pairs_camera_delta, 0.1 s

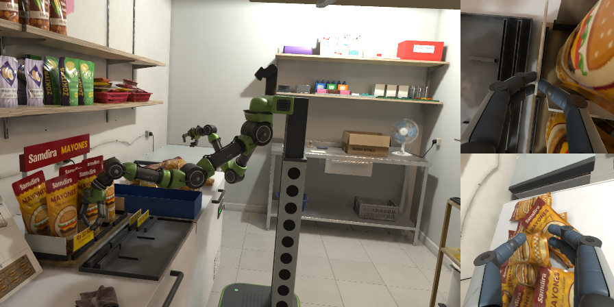R -296 -77 2553, -45 48 75, 86 45 23, 34, tips 0 -26 146, 12 25 146, -12 25 146. L -529 277 1380, 0 97 -26, -100 3 8, 0, tips 0 8 144, 12 -7 146, -12 -7 146. Base. Camera 1477, 6 -98 -17

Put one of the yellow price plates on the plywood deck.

R: position x=+0 y=+0 z=+0 rotation rx=-0.1 ry=+0.0 rz=+0.0 grip=-1 thumb thumb_x=+0 thumb_y=-1 thumb_z=-1 index index_x=+0 index_y=+0 index_z=+0 middle middle_x=+0 middle_y=+0 middle_z=+0 | L: position x=-2 y=+1 z=+1 rotation rx=-0.1 ry=+0.1 rz=+0.3 thumb thumb_x=+0 thumb_y=-19 thumb_z=-10 index index_x=+0 index_y=+17 index_z=-8 middle middle_x=+0 middle_y=+16 middle_z=-8 | base forward=+0 left=+0 turn_left=+0.0
